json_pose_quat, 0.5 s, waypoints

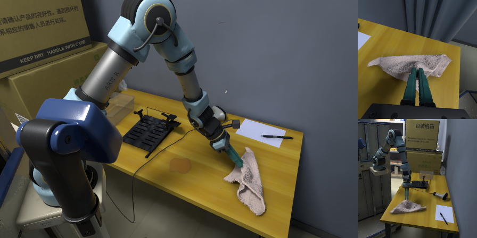R 191 -680 91, -33 -53 -78, -85 53 0, 5. Camera -304 -325 695, 79 -21 -57, -27 -96 -3
{"arm": {"position": [0.191, -0.680, 0.091], "rotation": [0.290, 0.459, -0.824, 0.160], "gripper": 0.005}}

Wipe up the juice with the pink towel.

{"arm": {"position": [0.158, -0.748, 0.122], "rotation": [0.251, 0.465, -0.838, 0.136], "gripper": 0.001}}
